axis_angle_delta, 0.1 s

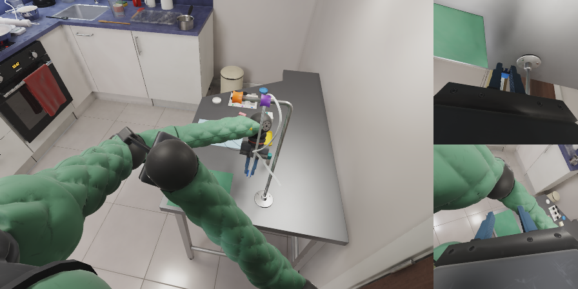R 451 291 1231, 49 57 -65, 84 -12 53, 50. L 723 62 892, -51 1 -86, 7 -100 -5, 17. Camera 139 27 1689, 64 20 -74, 29 -96 0

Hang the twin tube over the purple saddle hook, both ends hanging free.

right position: 0.0 0.0 0.0
left position: 0.0 0.0 -0.1; gripper: 5.7
